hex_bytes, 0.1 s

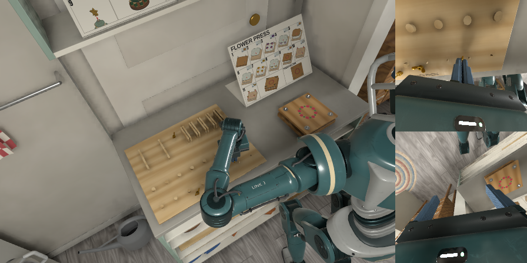R 642 658 696, 0 100 0, -99 0 -16, 110. L 34 926 564, 1 100 1, 98 -1 17, 2. Base. Camera 980, -10 79 61, 99 12 0

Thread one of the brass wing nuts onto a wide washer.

80080080080080080000083393D7ED80380A741FFD800800800
